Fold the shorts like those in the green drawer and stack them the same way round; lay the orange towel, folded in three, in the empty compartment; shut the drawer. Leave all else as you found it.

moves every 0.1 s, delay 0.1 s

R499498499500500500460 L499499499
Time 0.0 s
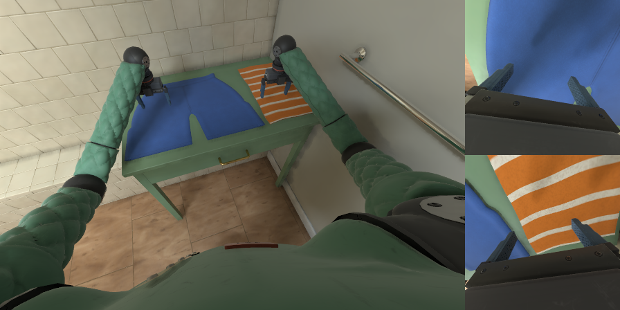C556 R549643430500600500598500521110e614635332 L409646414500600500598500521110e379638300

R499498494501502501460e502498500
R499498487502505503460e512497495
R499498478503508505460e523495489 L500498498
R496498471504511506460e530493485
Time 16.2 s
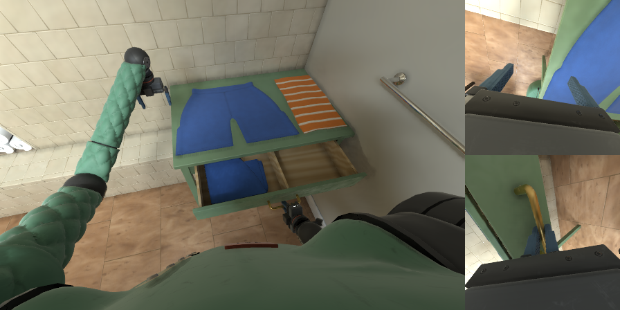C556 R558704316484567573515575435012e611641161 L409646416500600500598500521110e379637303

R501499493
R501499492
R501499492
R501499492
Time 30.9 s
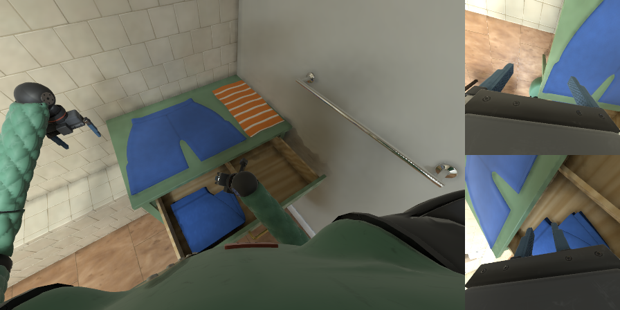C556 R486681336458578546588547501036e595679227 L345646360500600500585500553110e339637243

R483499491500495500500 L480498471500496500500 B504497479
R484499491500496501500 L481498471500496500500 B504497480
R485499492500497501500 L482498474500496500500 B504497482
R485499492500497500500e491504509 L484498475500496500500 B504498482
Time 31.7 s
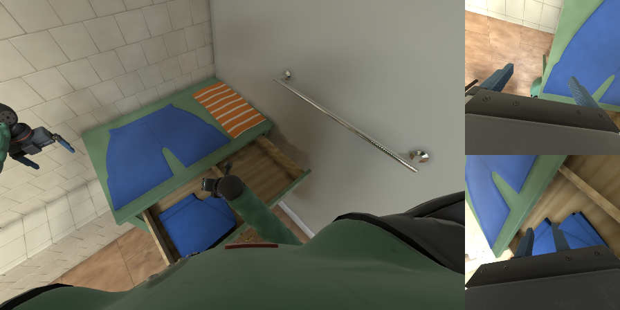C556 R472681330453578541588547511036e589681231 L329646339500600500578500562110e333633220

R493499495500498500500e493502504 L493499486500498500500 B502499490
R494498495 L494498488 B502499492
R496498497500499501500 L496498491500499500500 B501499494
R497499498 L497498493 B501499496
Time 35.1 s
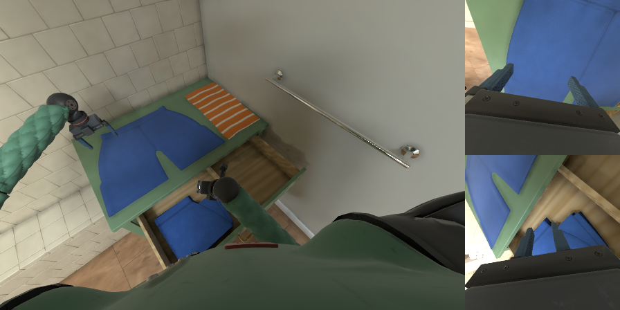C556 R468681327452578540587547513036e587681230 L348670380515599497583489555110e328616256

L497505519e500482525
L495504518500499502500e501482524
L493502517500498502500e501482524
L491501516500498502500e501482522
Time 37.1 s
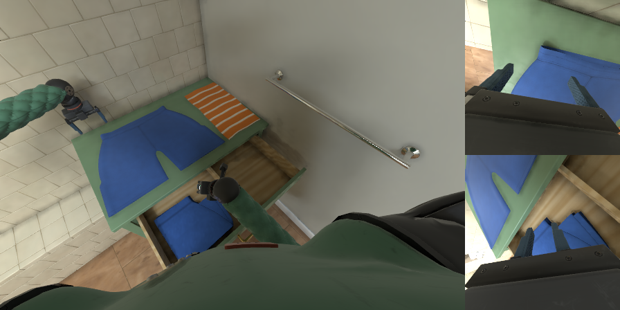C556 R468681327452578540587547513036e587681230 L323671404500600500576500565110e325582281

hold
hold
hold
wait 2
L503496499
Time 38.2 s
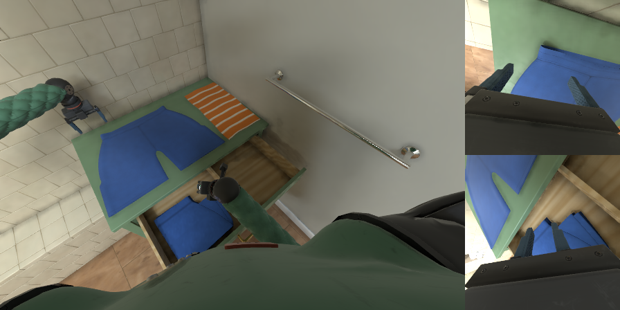C556 R468681327452578540587547513036e587681230 L323670404500600500576500565110e325582281

Re513500525
Re520498535
Re521496538
Re521495540
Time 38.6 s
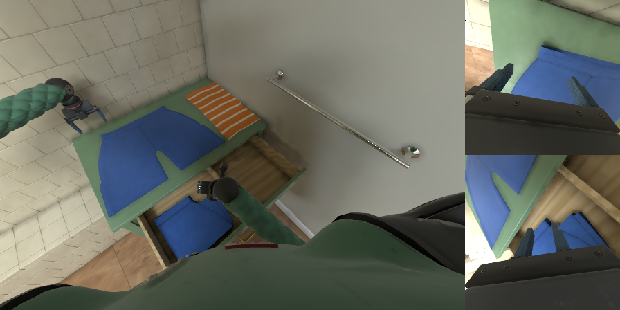C556 R468681327452578540587547513036e593681237 L323670404500600500576500565110e325582281

Re519494539
Re517493539
Re517491540
Re515490539
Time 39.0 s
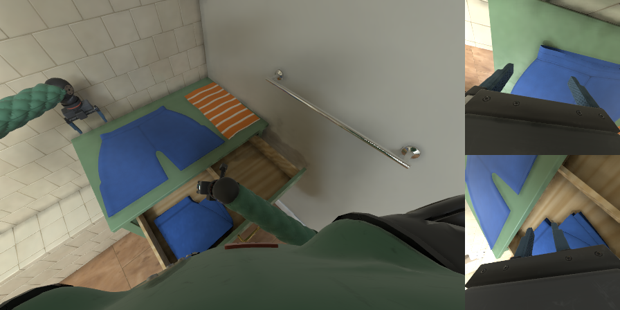C556 R468681327452578540587547513036e603678252 L323670403500600500576500565110e325582281

Re514489539
Re513489538
Re512488539
Re510487538
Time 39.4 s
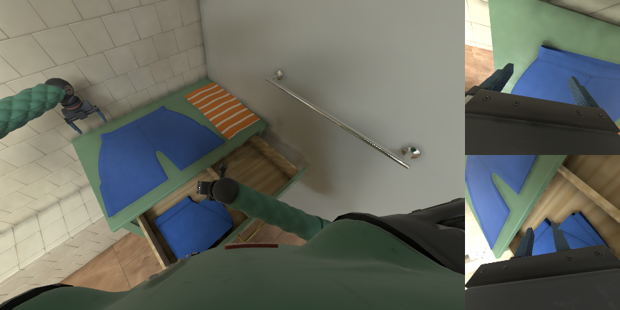C556 R468681327452578540587547513036e612672271 L323670403500600500576500565110e325582280

R501499499e509486538
Re508485538
Re507485536
Re506484536
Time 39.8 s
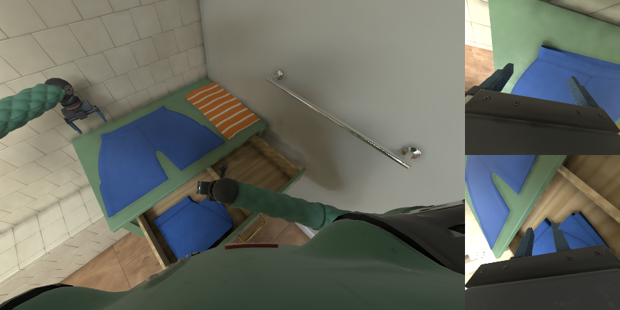C556 R468681326452578540587547513036e616665285 L323670403500600500576500565110e325582280

Re505483536
Re503483535
Re502483534
Re501482533
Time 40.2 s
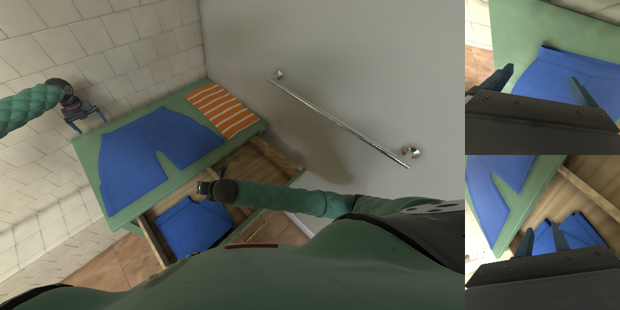C556 R468681326452578540587547513036e618660295 L323670403500600500576500565110e325582280

Re501481533
Re500481532
Re499480533
Re498480532
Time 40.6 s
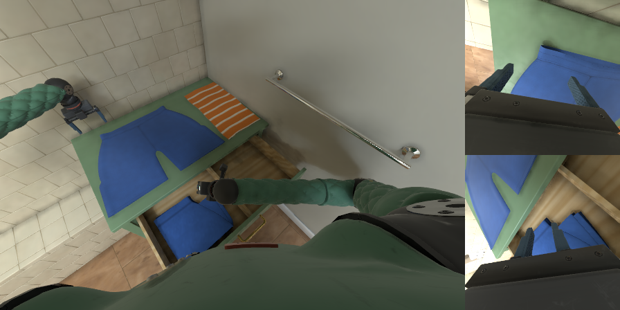C556 R468681326452578540587547513036e620650311 L323670403500600500576500565110e325582280

Re497479531
Re496479530
R498498498499499499500e492482529 L501498499500500500460
R490496496499497497500e480490526 L501500500500500500460
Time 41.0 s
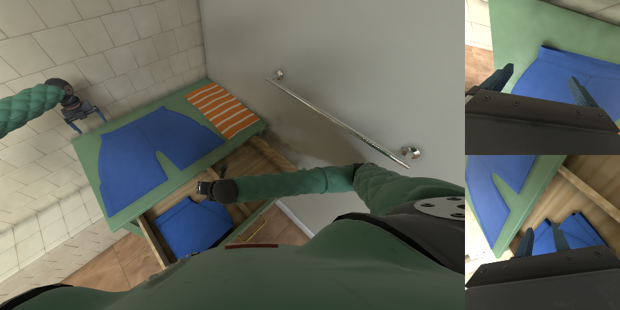C556 R468681326452578540587547513036e619644320 L323670403500600500576500565110e325582280

R480494494498495494500e467498525 L501502501501500500460
R469492492496492490500e451501529 L501504502501500500460
R462491490496490488500e440500532 L501505502500500500460
R460491490496490487500e436498530 L502505503500500500477
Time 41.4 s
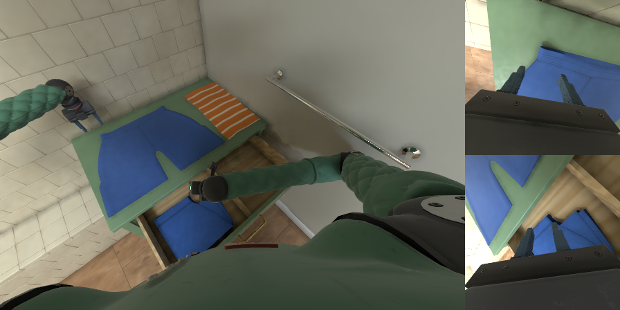C556 R459679324456583534590540519036e606642331 L323672404500600500576500565060e325583280

R460492489496490487500e435496526 L502505503
R461493489496491488500e435494523 L502504502
R462494490496491488500e437493519 L502504501
R461495490495490488500e435492516 L502504501500500501500
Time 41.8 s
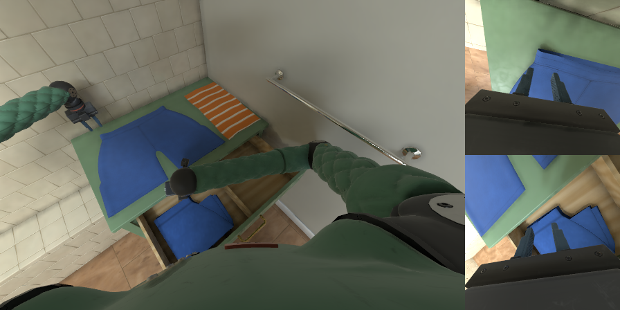C556 R442677319468592524592524530036e580641341 L324675405501600500576499565037e327584282

R461496491495490488500e437491511 L501504502
R460497491496490488500e436490508 L501506502
R459497492496490488500e437489505 L501506501
R459498491496491491500e441490500 L502506500
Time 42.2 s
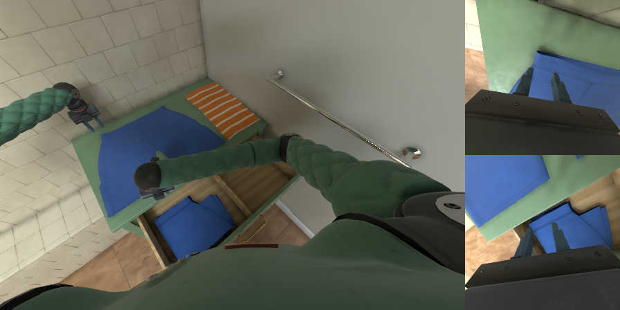C556 R423675315485598513589508544036e547637346 L324679406500600500576500565037e329586284

R457499492497492493500e445491497 L502505501
R457501492497494496500e449493493 L502505501
R455502492497494497500 L502505500
R454503493498494497500 L501505499
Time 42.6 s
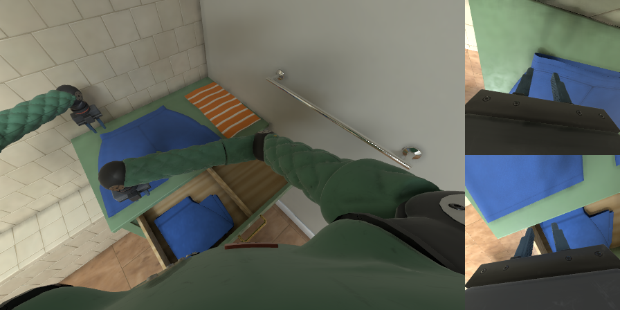C556 R406676313493600507585502553036e530634345 L324682407500600500576500565037e331587285

R454504493498493498500 L501505500
R456506494497493498500 L501505500
R461508494497494498500e456491485 L502505500
R465511494498495498500e460491485 L502505500
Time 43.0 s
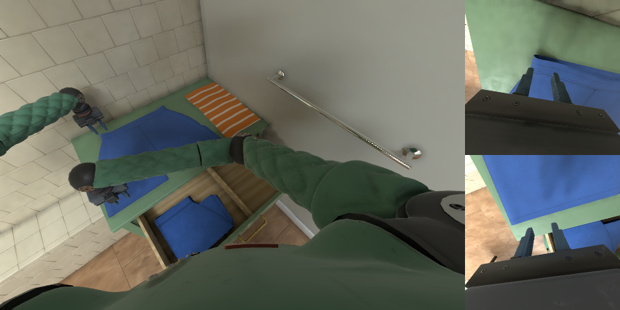C556 R386679310498600503579500561036e510631339 L324685407500600500576500565037e332589286

R470514495498496499500 L502505500
R479518496499498500500 L502504500
R488518497 L502502499
R496510499
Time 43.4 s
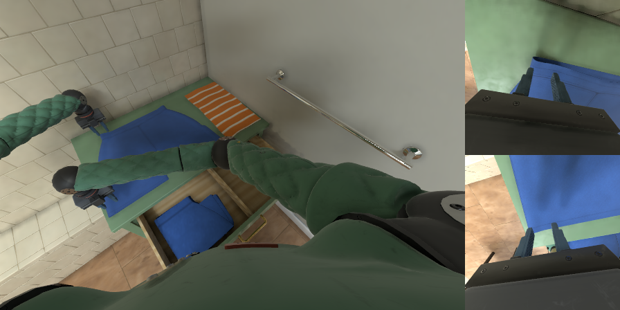C556 R373687308500600499576500565036e497630332 L325688408500600500576500565037e333590287

hold
hold
hold
hold
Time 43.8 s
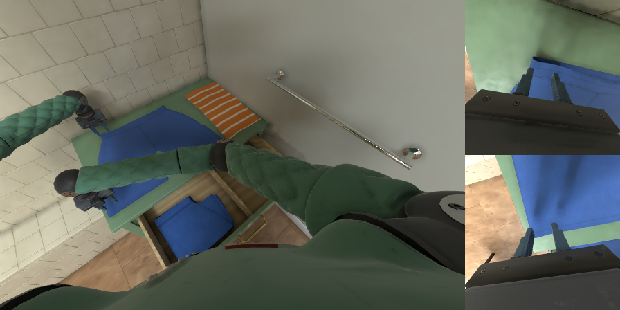C556 R372688308500600500576500565036e497630332 L325688407500600500576500565037e333590287

hold
R502498499
R503498499
hold
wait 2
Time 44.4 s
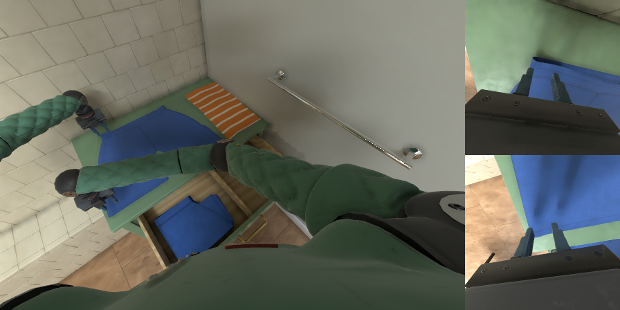C556 R372688308500600500576500565036e497630332 L325688407500600500576500565037e333590287

R501500499 L501500499
R501506498 L503505499
R501511498 L504510499
R501512498 L503511500
R500511498 L502510500
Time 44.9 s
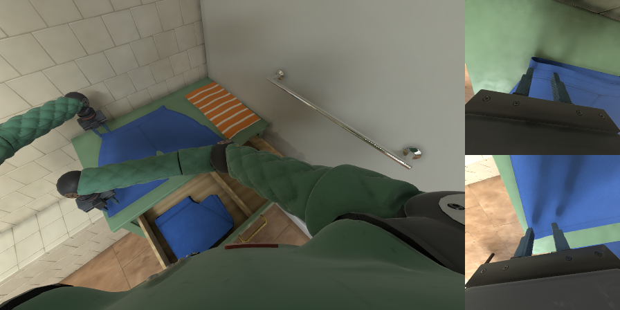C556 R372691308500600500576500565036e497631331 L325691407500600500576500565037e334592287

R500507499 L502506500
R501503500 L502502499
R502501500 L501500499
R501501499 L501500499
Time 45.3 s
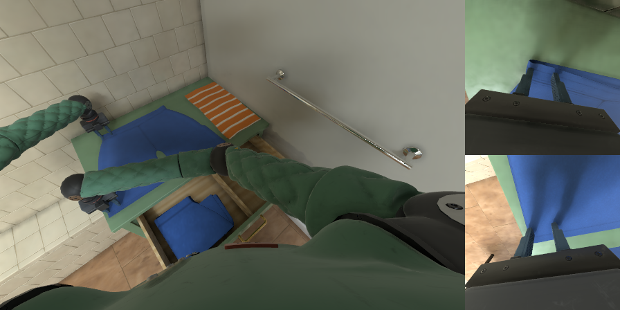C556 R372695307500600500576500565036e497633329 L326695408500600500576500565037e336594288

R501502499 L502500499
R501502499 L501501499
R501503500
R501502500
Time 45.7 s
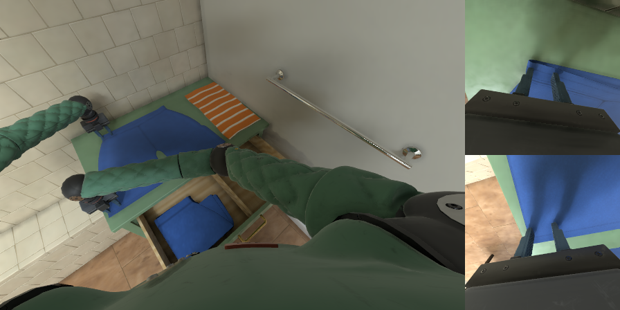C556 R372696308500600500576500565036e496633329 L325695408500600500576500565037e336594289

hold
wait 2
R501502499500500500490 L501501499500500500490
R501501499500500500490 L501501499500500500490
R501501499500500500490 L501501499500500500490
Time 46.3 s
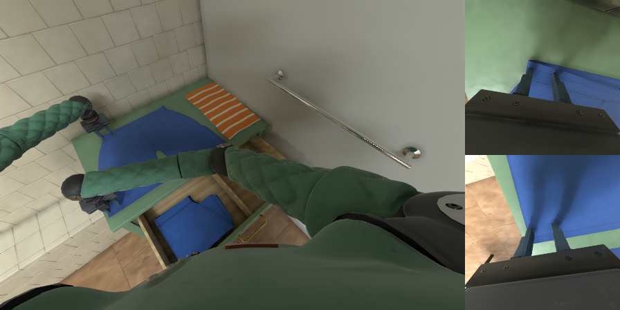C556 R371696308500600500576500565036e496633329 L325695408500600500576500565037e336594289

R502501500500500501490 L501500498500500500490
R502501500500500501490 L501500498500500500490
R502501499500500500490 L501501499500500501491
R502502499500500500492 L501500498500500501491
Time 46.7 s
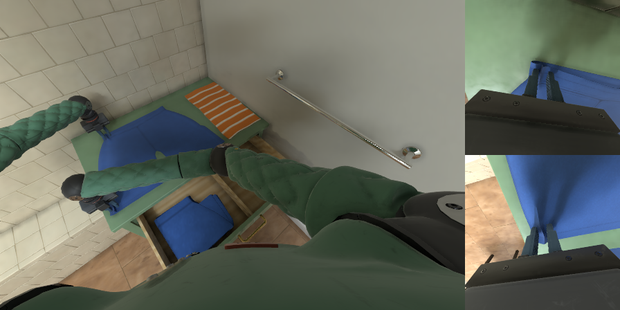C556 R371696308500600500576500565017e496633329 L325695408500600500576500565017e336594289

R502501499500500500492 L501500498500500500491
R502501500
R501502500500500500495 L502500499500500500495
hold
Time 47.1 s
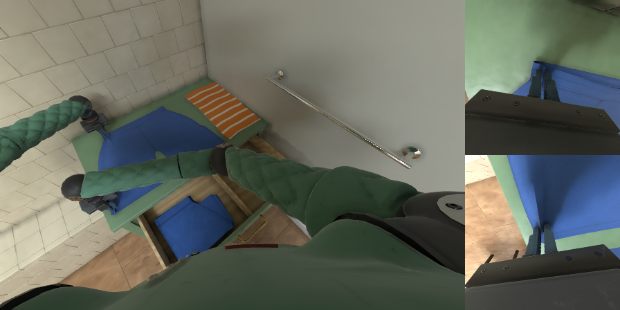C556 R371696308500600500576500565008e496633329 L325695408500600500576500565007e336594289

R502501500 L501501499
hold
hold
R502502499 L501500499
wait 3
R502501500 L501501499
hold
hold
R502502499 L501500499
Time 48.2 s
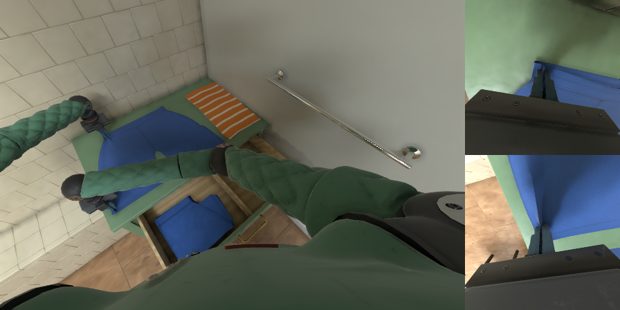C556 R371696308500600500576500565002e496633329 L325695408500600500576500565003e336594289

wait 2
R502497500501500501500 L502498500
R503490500502500501500 L502495500501500500500
R505481501503500502500 L503489501502499501500
R506474502504500504500 L504484502
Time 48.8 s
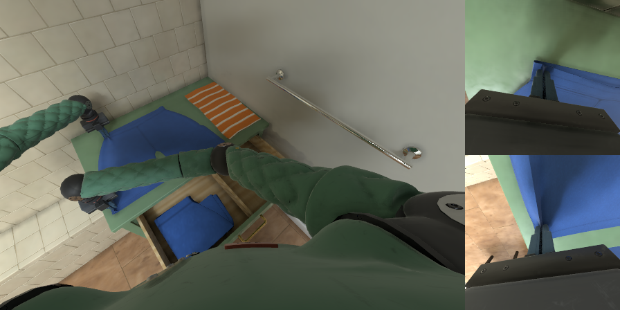C556 R372693308499600502576500565002e497633330 L326695408500600500576500565003e336594288

R508469504505500505500 L507480503501500501500
R511465507506500505500e509488516 L508477504501500501500
R514464510506500505500e512486519 L510476506502500502500
R517464512507500506500 L511477508502500502500
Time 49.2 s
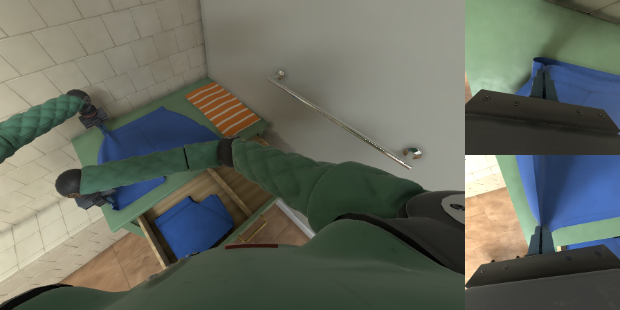C556 R376678311490599511576500565002e504628338 L329685410498600503575500566003e333590287

R520466515507500506500 L512479509
R522466517507500506500 L513479511501500501500
R524468519507500505500 L515479512502500502500
R526469521507500505500e525485521 L516480511502500502500e509496516
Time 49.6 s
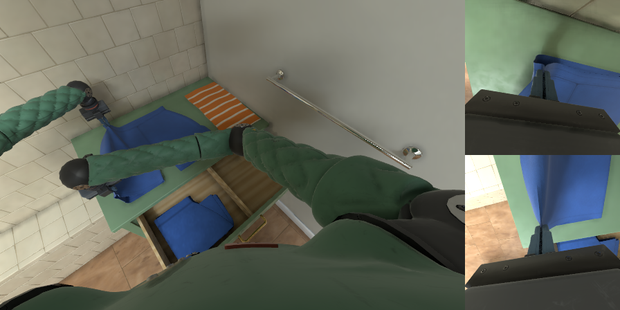C556 R384666318482596520576500565002e512625345 L333678414496600505576500566003e333588288

R528471522507500506500 L517482512502500501500e511496517
R529473523506500506500 L518483513502500501500
R529477522506500505500 L517485512501500502500
R526481521506500504500 L515488511501501502500
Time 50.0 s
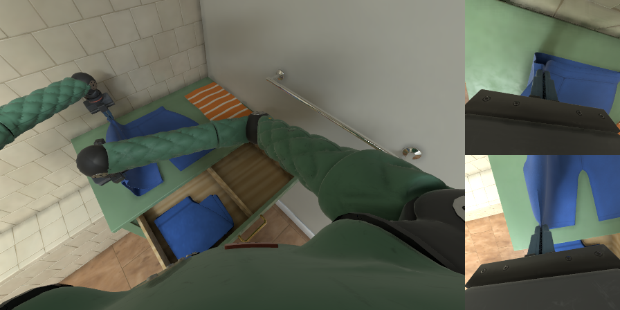C556 R397653329473591530576500565002e528618355 L340671420494600507575500566003e335585293

R522485518505500504500 L513490510
R517490513503500503500 L509492507501500501500
R511493507502500502500 L506494504
L503497500501500500500
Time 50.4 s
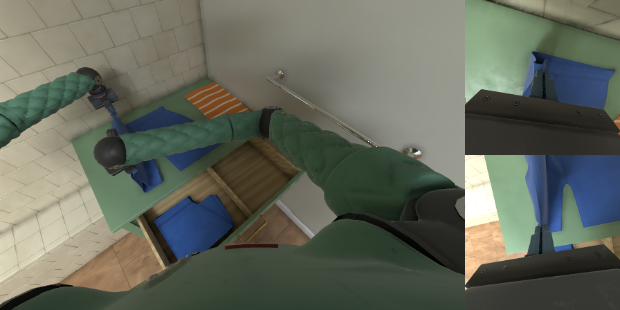C556 R404649335469589535576500565002e536617358 L344668424492599508576500565003e336584295

L501498499
hold
hold
hold
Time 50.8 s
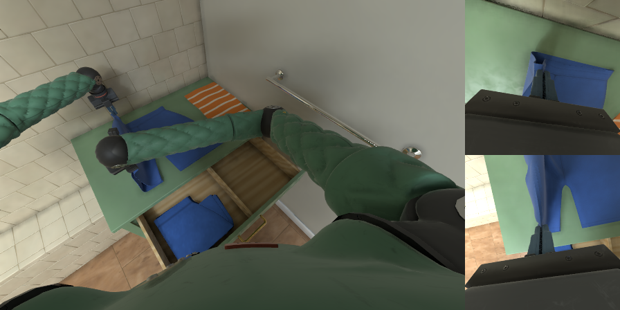C556 R404649335469588535576500565002e538616359 L344668424493599509576500565003e336584295

hold
hold
hold
hold
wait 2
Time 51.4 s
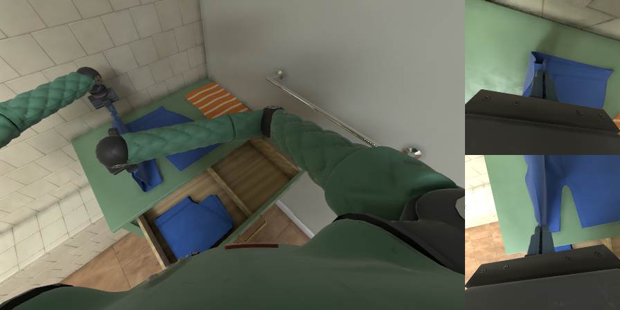C556 R404649335469588535576500565002e538617359 L344668424493599509576500565003e336584295

R502498499
Re499507496
Re499521487
Re499533478
R501499499501500500500e498536475
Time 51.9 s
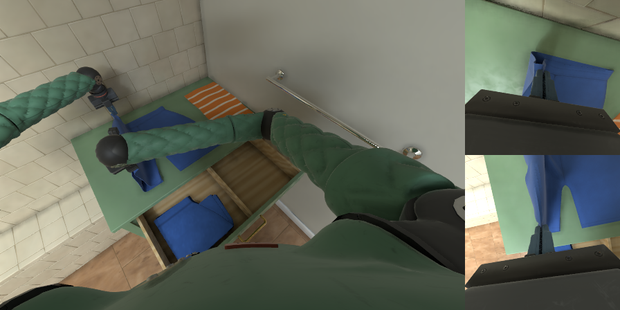C556 R404649335469589535576500565002e538624354 L344668424493599509576500565003e336584295

Re497535473
Re496534473
R502498499e496533471
Re494530471
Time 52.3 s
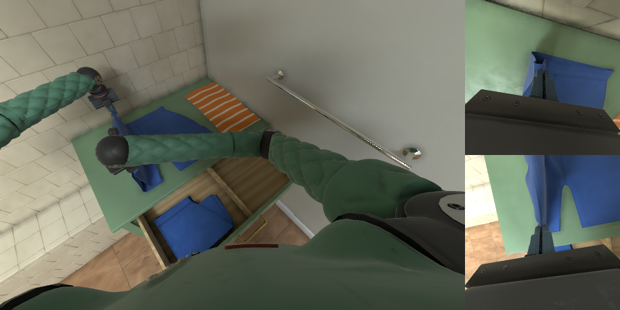C556 R404649335469589535576500566002e537639342 L344668424493599509576500565003e336584295

R501498499e493528470
Re492527469
Re491526468
Re490525467
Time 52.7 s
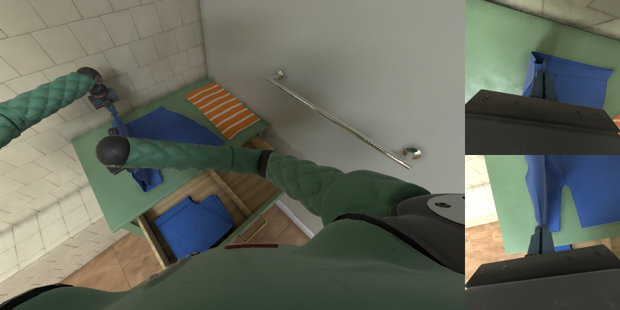C556 R404649335469589535576500566002e535652329 L344668424493599509576500565003e336584295

Re488523467
Re488521467
Re486520465
Re486518465
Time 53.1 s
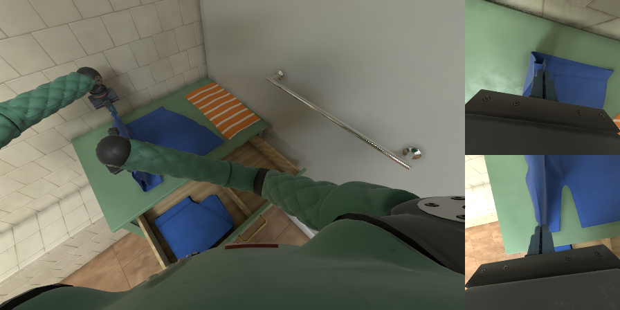C556 R404649335469589535575500566002e532659317 L344668424493599509576500565003e336584295

Re485516465
Re484514465
Re484511469
hold
